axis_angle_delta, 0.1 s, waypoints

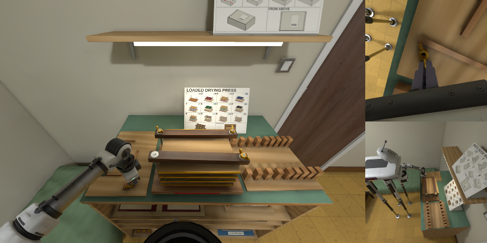R 539 220 36, 0 0 -100, 81 59 -1, 3. Base. Head 0 39. Camera 256 0 613, 78 0 -63, 0 -100 0

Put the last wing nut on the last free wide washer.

position: 0.0 0.0 5.0; rotation: 0.41 -0.23 0.88 0.2; gripper: 0.0
base: 0.0 0.0 0.0
head: 0.6 0.2
